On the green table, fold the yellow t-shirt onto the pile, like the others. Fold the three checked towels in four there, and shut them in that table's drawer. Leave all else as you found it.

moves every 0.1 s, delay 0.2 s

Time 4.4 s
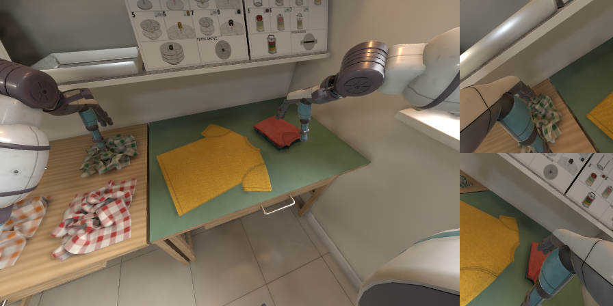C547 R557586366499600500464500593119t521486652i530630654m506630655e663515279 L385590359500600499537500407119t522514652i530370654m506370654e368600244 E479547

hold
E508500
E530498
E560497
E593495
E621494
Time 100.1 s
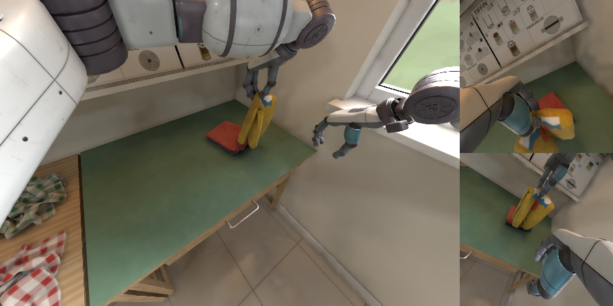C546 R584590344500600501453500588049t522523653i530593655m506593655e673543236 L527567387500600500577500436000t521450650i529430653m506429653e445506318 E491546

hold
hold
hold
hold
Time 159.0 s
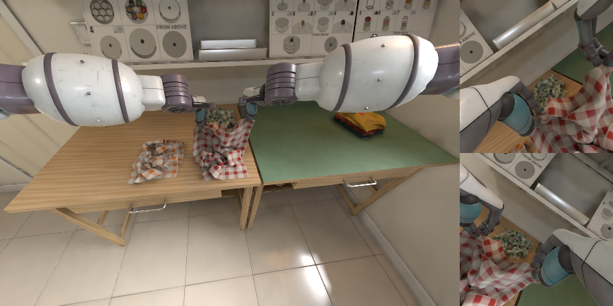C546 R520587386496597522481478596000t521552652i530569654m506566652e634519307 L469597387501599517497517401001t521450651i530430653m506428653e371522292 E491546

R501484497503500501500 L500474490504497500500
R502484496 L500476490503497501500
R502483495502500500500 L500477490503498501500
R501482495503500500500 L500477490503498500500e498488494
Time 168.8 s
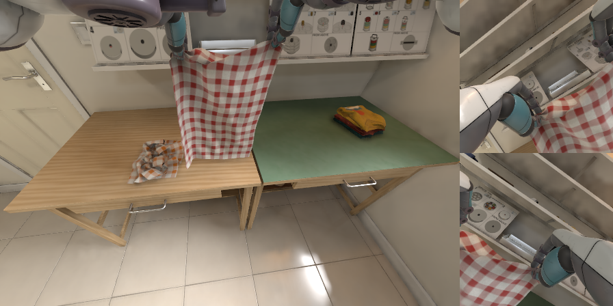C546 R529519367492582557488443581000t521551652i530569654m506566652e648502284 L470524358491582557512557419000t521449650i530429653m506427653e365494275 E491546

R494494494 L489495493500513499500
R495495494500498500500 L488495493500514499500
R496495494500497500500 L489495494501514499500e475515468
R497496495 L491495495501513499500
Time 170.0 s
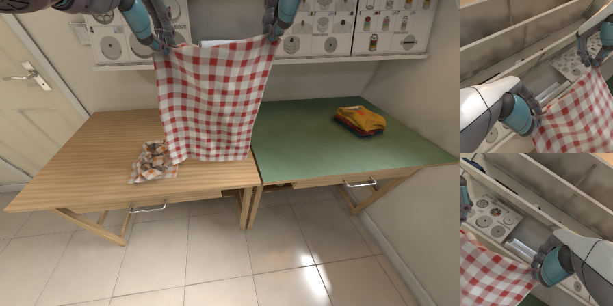C546 R525515363488582557484442580000t521551652i530569654m506566652e648500283 L463520354512582556484557420000t522449650i530429653m506427653e347505254 E491546

hold
hold
B500499500
B499497500
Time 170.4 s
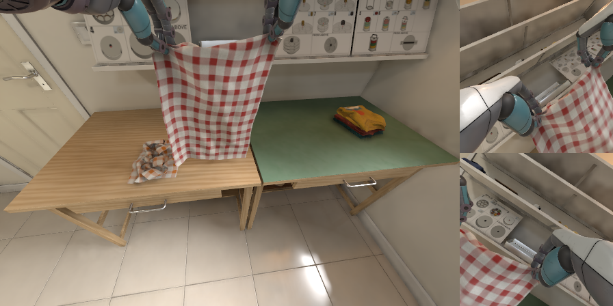C546 R526515363488582557484442580000t521551652i530569654m506566652e649500283 L463520354512582556484558420000t522449650i530429653m506427653e347505254 E491546

B497493500
B495488500
L503499499 B493483500
B492479500
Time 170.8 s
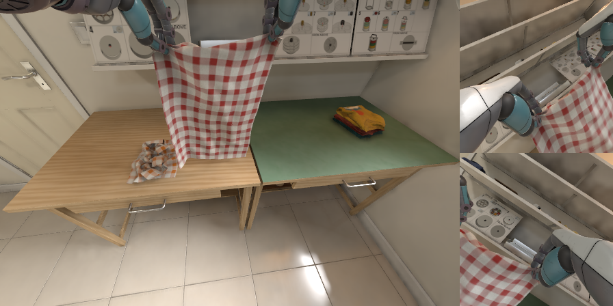C546 R526515363488582556484442580000t521551652i530569654m506566652e649500283 L463521354512582556484558420000t522449650i530429653m506427653e347505254 E491546

B491476500
B490473500
B488470500
B487468500
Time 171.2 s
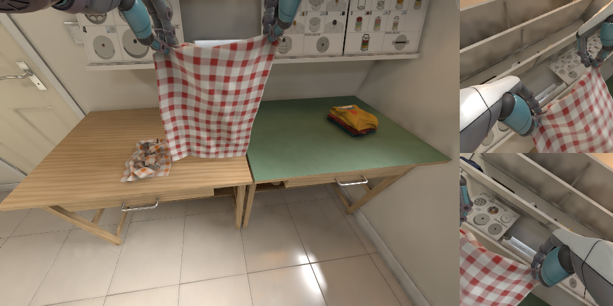C546 R526515363488582557484442580000t521551652i530569654m506566652e649500283 L463520354512582556484558420000t522449650i530429653m506427653e347505254 E491546

B487466500
B486464500
B485463500
L500500500 B485462500
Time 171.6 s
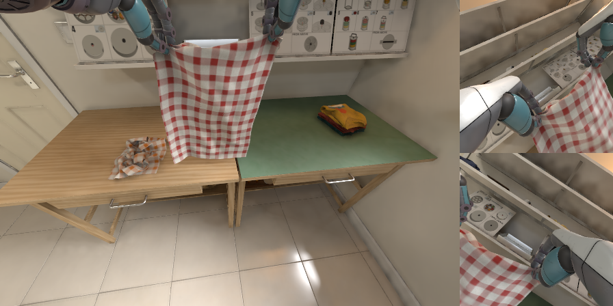C546 R526515363488582557484442580000t521551652i530569654m506566652e649500283 L463520354512582556484558420000t522449650i530429653m506427653e347505254 E491546

B486462499
B486462499
B486463500
B486464500
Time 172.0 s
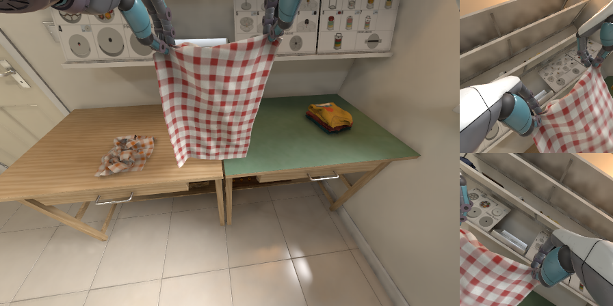C546 R526515363488582557484442580000t521551652i530569654m506566652e649500283 L463520354512582556484558420000t522449650i530429653m506427653e347505254 E491546

B486466500
B487469500
B489471500
B490474500
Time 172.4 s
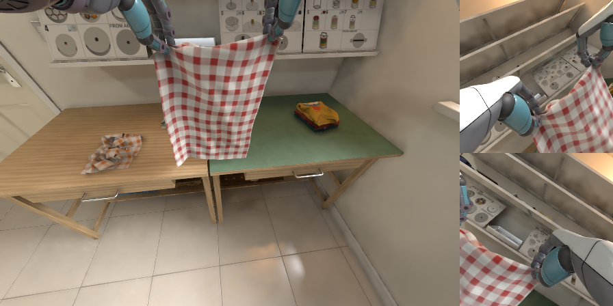C546 R525515363488582557484442580000t521551652i530569654m506566652e648500283 L463520354512582556484558420000t522449650i530429653m506427653e347505254 E491546

B492478500
B493481500
B494485500
B496489500
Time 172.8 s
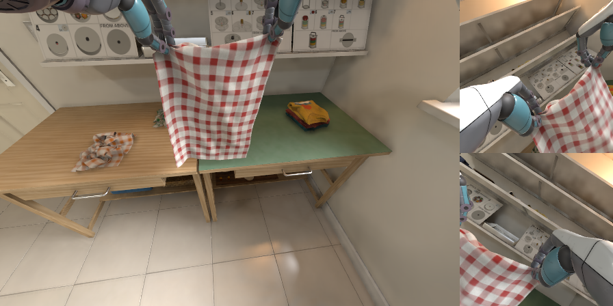C546 R525515363488582557484442580000t521551652i530569654m506566652e648501283 L463520354512582556484558420000t522449650i530429653m506427653e346505254 E491546

B498494500
hold
hold
hold
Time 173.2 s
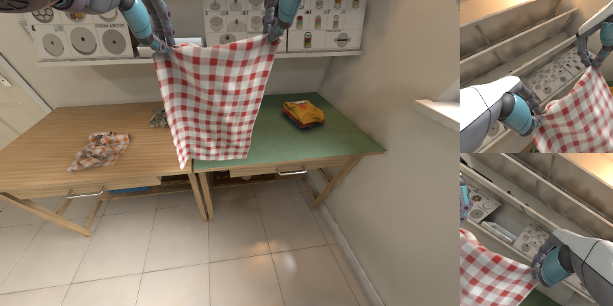C546 R525515363488582557484442580000t521551652i530569654m506566652e648501283 L463520354512582556484558420000t522449650i530429653m506427653e346505254 E491546

hold
hold
hold
hold
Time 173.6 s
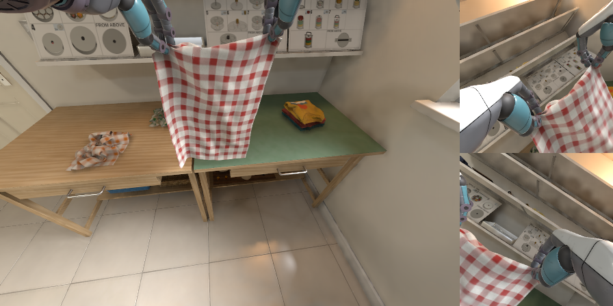C546 R525515363488582557484442580000t521551652i530569654m506566652e649500283 L463520354512582556484558420000t522449650i530429653m506427653e347505254 E491546

hold
hold
hold
hold
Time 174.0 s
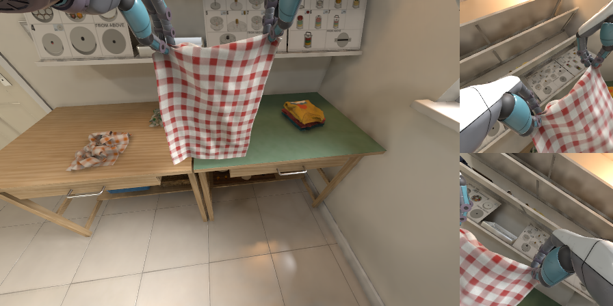C546 R526515363488582557484442580000t521551652i530569654m506566652e649500283 L463520354512582556484558420000t522449650i530429653m506427653e347505254 E491546

hold
hold
hold
hold
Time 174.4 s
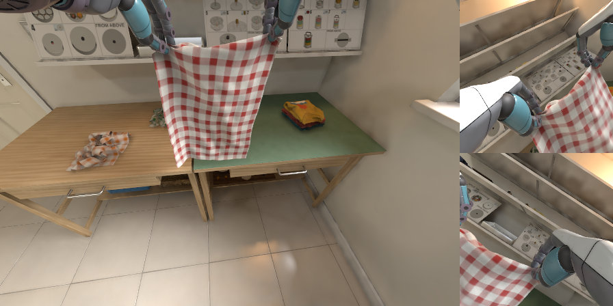C546 R526515363488582557484442580000t521551652i530569654m506566652e649500283 L463520354512582556484558420000t522449650i530429653m506427653e347505254 E491546

hold
hold
hold
hold
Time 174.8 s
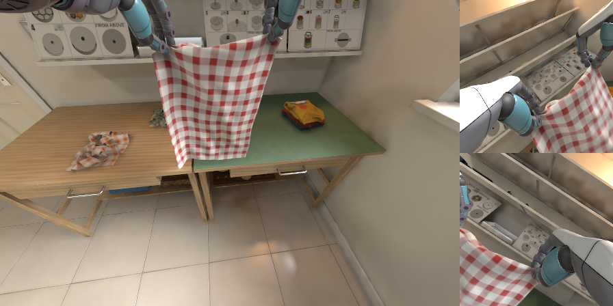C546 R525515363488582557484442580000t521551652i530569654m506566652e649500283 L463520354512582556484558420000t522449650i530429653m506427653e347505254 E491546

hold
hold
hold
hold
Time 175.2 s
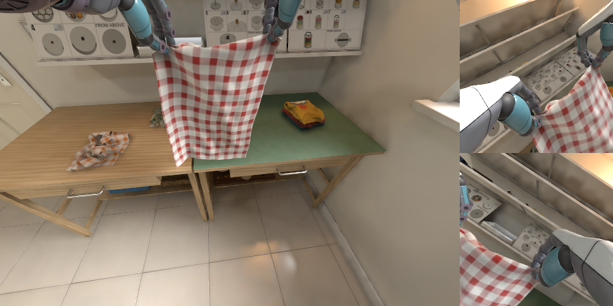C546 R525515363488582557484442580000t521551652i530569654m506566652e649500283 L463520354512582556484558420000t522449650i530429653m506427653e347505254 E491546

hold
hold
hold
hold
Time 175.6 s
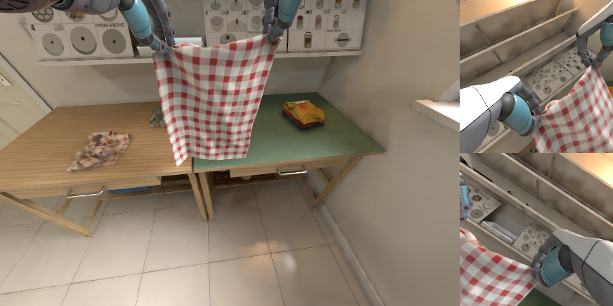C546 R525515363488582557484442580000t521551652i530569654m506566652e649500283 L463520354512582556484558420000t522449650i530429653m506427653e347505254 E491546

hold
hold
hold
hold
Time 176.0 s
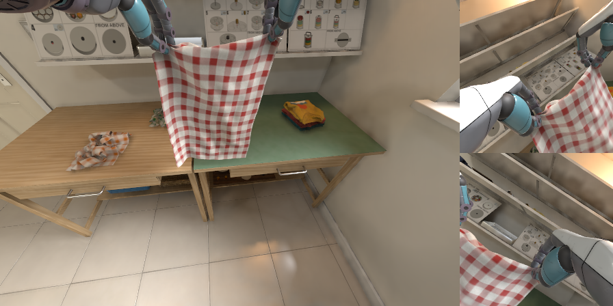C546 R526515363488582557484442580000t521551652i530569654m506566652e649500283 L463520354512582556484558420000t522449650i530429653m506427653e347505254 E491546

hold
hold
R504506497497500499500 L504507497497500501500
R508511494495500499500 L508515494495500501500
R510514494494500499500 L511518493494500501500
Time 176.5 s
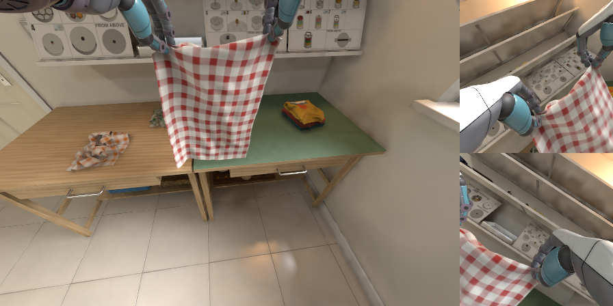C546 R526515363488582557484442580000t521551652i530569654m506566652e649500283 L463520354512582556484558420000t522449650i530429653m506427653e347505254 E491546

R510514494494500498500 L511519494494500502500
R510515494494500498500 L510519495494500502500e507495510
R509516495493500499500 L509520495494500501500e506496509
R509516496493500499500 L509520495494500501500e505498509
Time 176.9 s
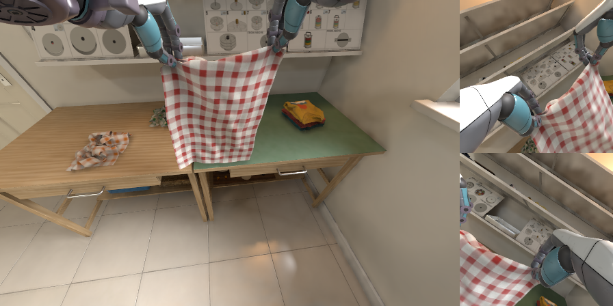C546 R529521360490586550483449584000t521551652i530568654m506566652e651502281 L467528351510586550483551416000t522449650i530429653m506427653e349505258 E491546

R508517497494500498500 L509521496494500501500
R508520498494500498500 L509523498493500502500
R508522499494500499500 L508525499493500502500
R508524500494500499500 L508526500494500501500e507502512
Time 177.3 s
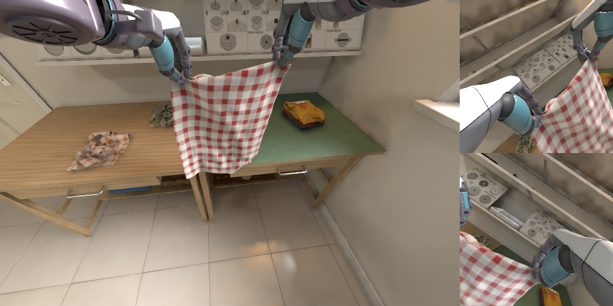C546 R533528358492591541482458589000t521551652i530568654m506566652e653505279 L471537348509590542482543411000t522449650i530429653m506427653e352504262 E491546

R508526499493500498500 L509528500494500501500e508501513
R508529499492500498500 L509530500493500502500
R508530500493500499500e503512500 L508531500492500502500
R508532501493500499500e504514500 L508532500493500501500
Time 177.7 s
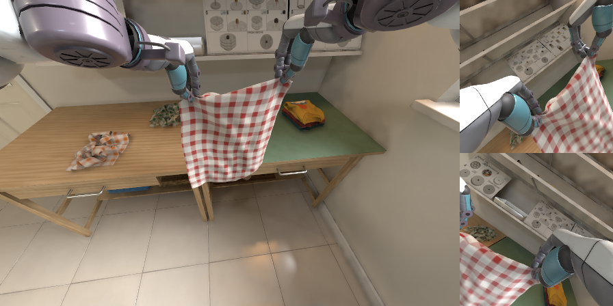C546 R537539357494594533481467592000t521551652i530568654m506566652e655508277 L474548348507594533481534408000t521449650i530429653m506427653e355505268 E491546

R508534500493500499500e503512500 L508534500493500501500
R507533500494500499500e502510500 L508533500494500501500
R507532500495500499500e502511500 L507532500495500501500
R506531500497500499500 L505531500
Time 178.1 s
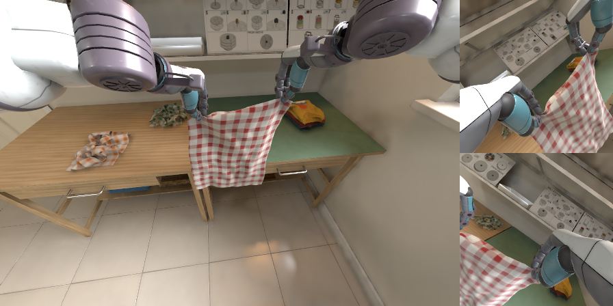C546 R540553356495597522480477595000t521551652i530568654m506566652e656513277 L478563347505597522481523405000t521449650i530430653m506427653e359508275 E491546

R504529502 L504528502499500500500
R502527508 L503527507
R501526515 L501527514e505512509
R499526524 L499526522500499500500
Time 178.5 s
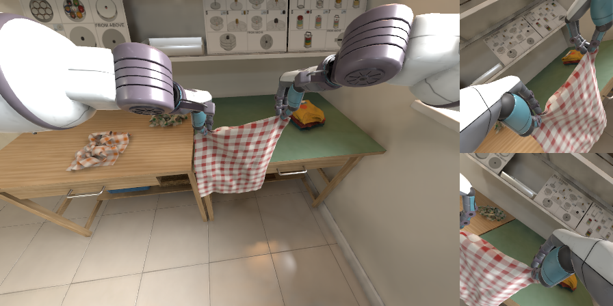C546 R543567357497598518480482596000t521551652i530568654m506566652e657518277 L480576347504598517480518404000t521449650i530430653m506428653e362514280 E491546

R498526532 L499524528501499500500
R496524538501500501500e488506520 L497524532501499500500
R495521538502500501500 L496520533502499500500
R497512524 L498511522
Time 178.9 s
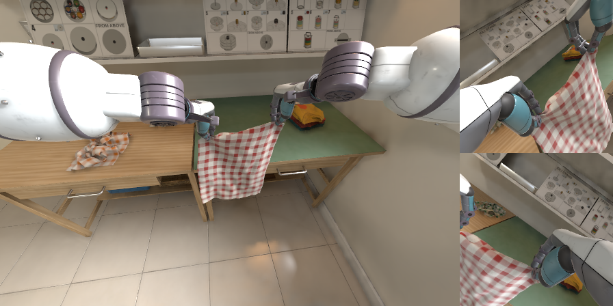C546 R543578367497598517480482596000t521551652i530568654m506566652e655519283 L480588356503598517481518403000t521449650i530430653m506428653e364521285 E491546

R499503508
R500498499
hold
hold
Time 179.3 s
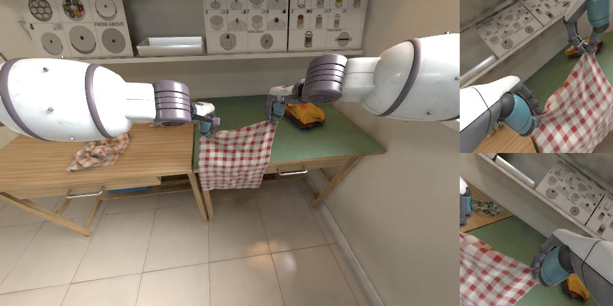C546 R542584377496598518480481596000t521551652i530568654m506566652e651521287 L480593365503598518482519403000t521449650i530430653m506427653e366524287 E491546

hold
R500501502 L500501502
R500501502 L500501502
R500500501 L500500501e500496500
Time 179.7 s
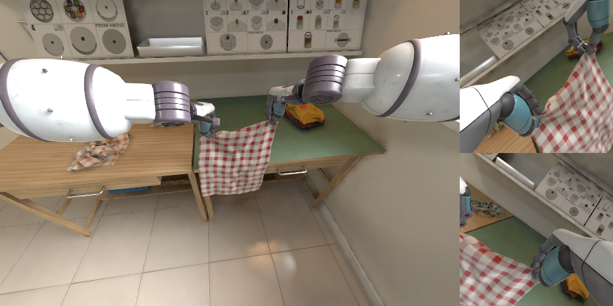C546 R542584377496598519480481596000t521551652i530568654m506566652e651521288 L480593365503598519482519404000t521449650i530430653m506427653e366525288 E491546

hold
hold
hold
hold
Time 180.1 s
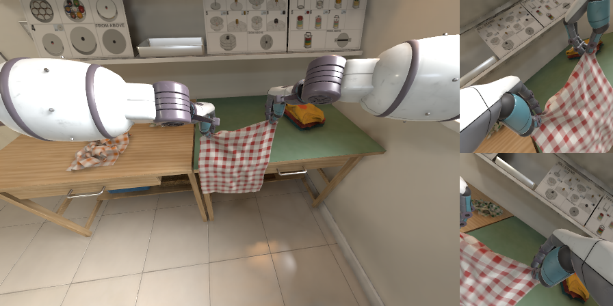C546 R542584378496598519480481596000t521551652i530568654m506566652e651521288 L479593366503598519482520404000t521449650i530430653m506427653e366524288 E491546

hold
hold
R498506515501500500500 L498506514501499499500
R496513531 L496511528501498499500
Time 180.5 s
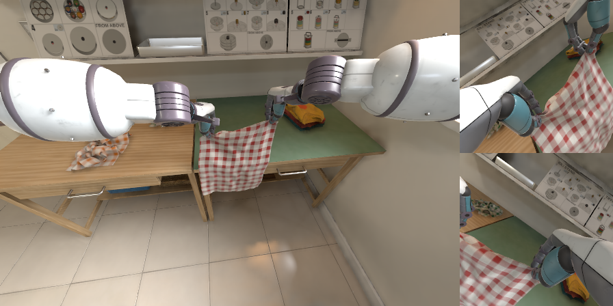C546 R542584378496598519480481596000t521551652i530568654m506566652e651521288 L479593366503598519482519404000t521449650i530430653m506428653e366524288 E491546

R494516538502500500500e484503520 L495513534501498499500e508510508
R494514538503500501500e485506519 L495511534502499499500e506507507
R494511536503500501500e485505518 L495509532504499500500e507508507
R494509534504500501500e485506518 L495506531505498500500e506508507
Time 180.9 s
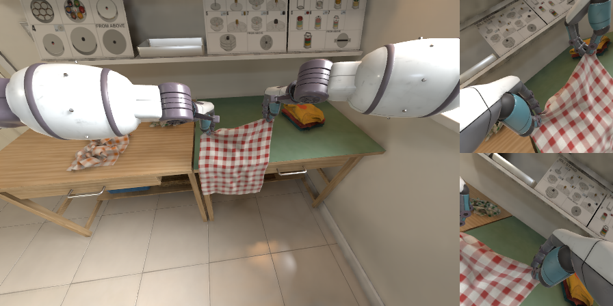C546 R540588388496598520480479596000t521551652i530568654m506566652e647521294 L478597375504598520484520403000t521449650i530430653m506428653e369527290 E491546

R494509534505500501500e486507516 L495506531505498499500e507508507
R495509535505500501500e484507517 L494506533504499499500
R495508536504500501500e485507516 L495506533504499499500
R494507535504500501500 L496504532505499499500
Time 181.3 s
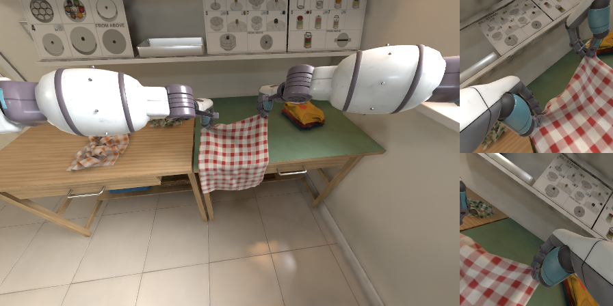C546 R538592404495597525481474595000t521551652i530568654m506566652e640523302 L476600389504597525487526404000t521449650i530430653m506428653e372530294 E491546

R495507533505500501500 L495504530505499499500
R495506532505500501500 L495504530504499500500
R495505531504500501500 L495503530504498500500
R496504530503500501500 L496504528504498499500e511507509
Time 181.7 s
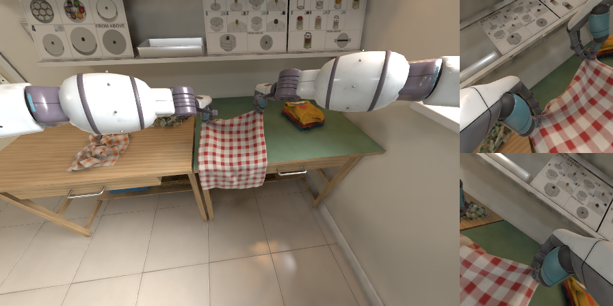C546 R536596418495595529481470594000t521551652i530568654m506566652e633526309 L474603402504595530488530405000t521449650i530430653m506428653e375535297 E491546

R496504529503500501500 L495504527
R495504527503500501500 L496502527503499500500
R496502526503500501500 L496502526503499500500
R496503526503501501500 L496503525503499500500e510506507
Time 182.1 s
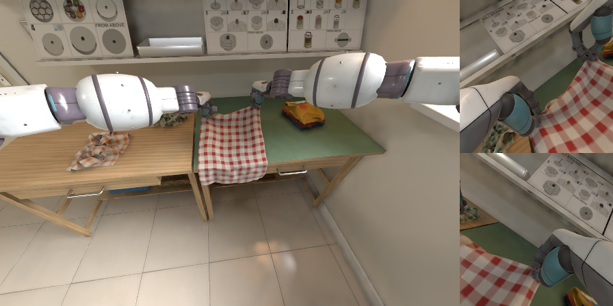C546 R534597433493594534481465592000t521551652i530568654m506566652e626527315 L472604416504594534490535407000t521449650i530430653m506428653e380537300 E491546

R496503525 L496502525503499500500e512503508
R496503524502500500500 L496502524503499500500
R497502523503500500500 L496502523
R497504522 L496503522502498500500
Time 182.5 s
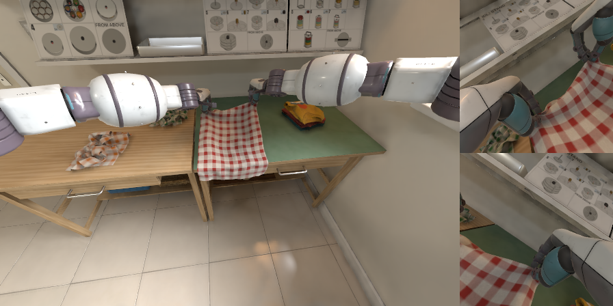C546 R532599444493593537482462591000t521551652i530568654m506566652e619529320 L470605428504593538492538408000t521449650i530430653m506427653e385539304 E491546

R496502522502500501500 L497501523
R496501522502500501500e486509508 L497501522502499499500e513503508
R497502521502500500500 L496501522502499499500e513504508
R498502519502500500500 L498501520502499500500e513504507
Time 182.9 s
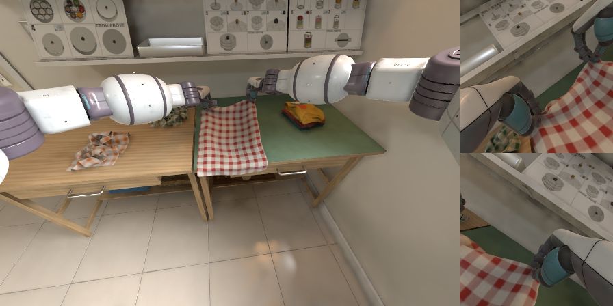C546 R530600454492592539482460590000t521551652i530568654m506566652e611531324 L469606438503592540493540408000t521449650i530430653m506427653e391542307 E491546

R498500512 L498501512
hold
hold
L500499499501500500500
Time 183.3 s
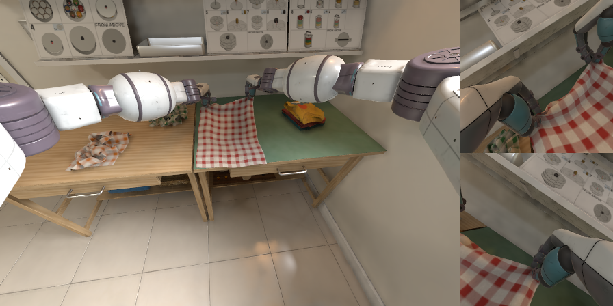C546 R529600462492591541482458589000t521551652i530568654m506566652e606533327 L468606446503591541495541409000t521449650i530430653m506427653e396542310 E491546

hold
R500501501
hold
hold
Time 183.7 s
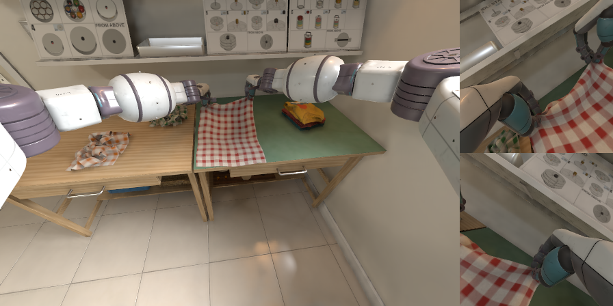C546 R529600462492591541482458589000t521551652i530568654m506566652e606534327 L468606446503591542495542410000t521449650i530430653m506427653e395543310 E491546

hold
hold
hold
hold
R498498502501500500500 L498499501
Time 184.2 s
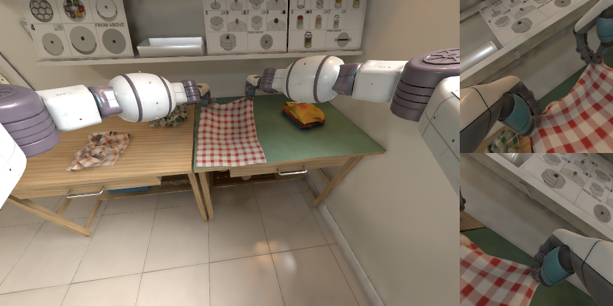C546 R529600462492591541482458589000t521551652i530568654m506566652e606534327 L468606446503591542495542410000t521449650i530430653m506427653e395543310 E491546

R496496503 L496498501
R494495504502500500500 L494496502
R493494505 L493496502501500500500
R493494506502500501500 L493496502
R493493506502500501500 L494497501
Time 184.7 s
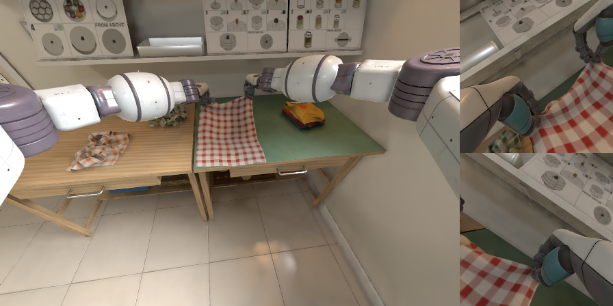C546 R528598463492590543482456588000t521551652i530568654m506566652e605534328 L466605446503591542495542410000t521449650i530430653m506427653e395542310 E491546

R494495504502500500500 L495497502
R495495504502500500500 L496497501501500500500
L497498500
R499499501
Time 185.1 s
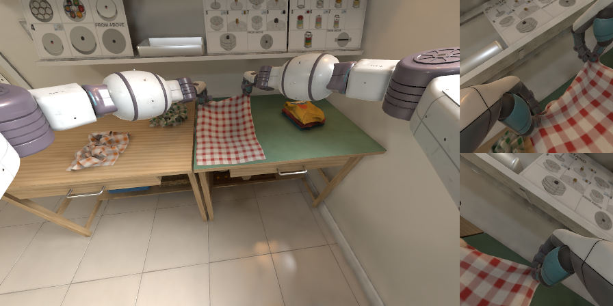C546 R525595466491589545482454587000t521551652i530568654m506566652e602534329 L463604447503590543495543410000t521449650i530430653m506427653e393542309 E491546

hold
hold
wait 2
R500500499
L500500499
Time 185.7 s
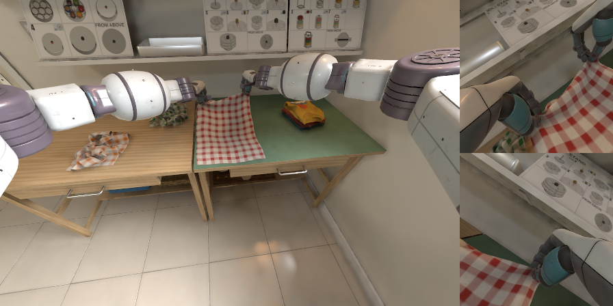C546 R524595466491588546482453586000t521551652i530568654m506566652e601534329 L463603447503590544495544410000t521449650i530430653m506427653e393542309 E491546

R500499499
hold
hold
hold
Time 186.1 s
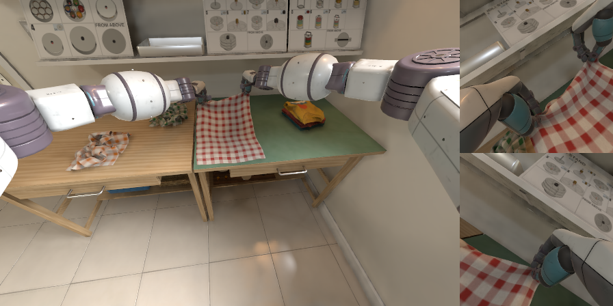C546 R524595466491588546482453586000t521551652i530568654m506566652e602534329 L463603447503590544495544410000t521449650i530430653m506427653e393542308 E491546

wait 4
R501498493499500500500 L500497495499500500500
R501495485 L500493490
R501493481499500500500 L499491488499499501500e493489496
R501493480498500500500 L500492487
R501494481 L501492487498499500500
